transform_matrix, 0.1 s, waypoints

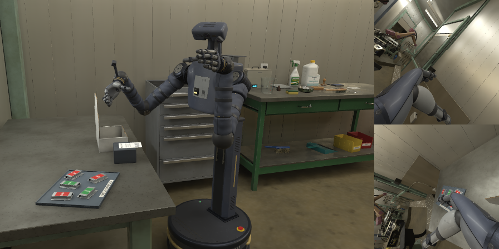R 558 -96 347, 2 99 -13, 93 -7 -37, 96, tips 15 -12 123, 21 106 124, 4 106 125, -13 107 122, -28 104 102. L 502 404 558, 98 -22 -1, -21 -93 -29, 96, tips 15 12 123, 21 -106 124, 4 -106 125, -13 -107 122, -28 -104 102. Base. Camera 1200 1299 632, -58 -76 -27, -80 60 3
right matrix: 0.375 0.927 0.018 0.558 0.116 -0.066 0.991 -0.096 0.920 -0.370 -0.133 0.347; gripper: 0.096; thumb: 0.015 -0.012 0.123; index: 0.021 0.106 0.124; middle: 0.004 0.106 0.125; ring: -0.013 0.107 0.122; little: -0.028 0.104 0.102
left matrix: -0.054 -0.213 0.976 0.502 -0.282 -0.934 -0.219 0.404 0.958 -0.287 -0.009 0.558; gripper: 0.096; thumb: 0.015 0.012 0.123; index: 0.021 -0.106 0.124; middle: 0.004 -0.106 0.125; ring: -0.013 -0.107 0.122; little: -0.028 -0.104 0.102
base: 0.000 0.000 0.000

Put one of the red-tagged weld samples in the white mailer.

right matrix: 0.375 0.927 0.018 0.558 0.116 -0.066 0.991 -0.095 0.920 -0.369 -0.132 0.347
left matrix: -0.054 -0.212 0.976 0.502 -0.282 -0.934 -0.219 0.404 0.958 -0.287 -0.009 0.558
base: 0.000 0.000 -0.063
